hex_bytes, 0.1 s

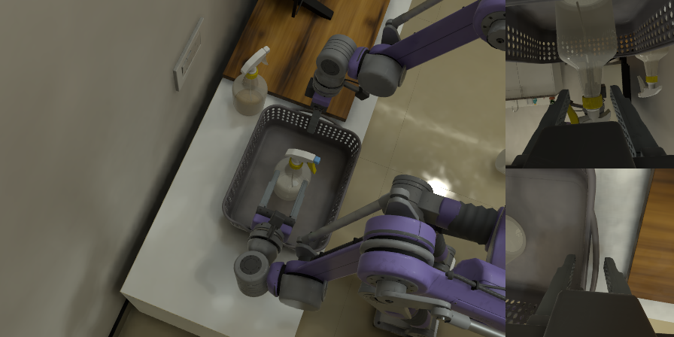R 209 1229 624, -5 99 -13, 36 14 92, 37. L 135 1151 436, 35 25 90, -93 0 36, 52. Camera 1294, 4 93 37, 100 -5 0

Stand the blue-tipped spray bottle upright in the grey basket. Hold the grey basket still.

8008008008008008004DD7BF7FD724800800800581
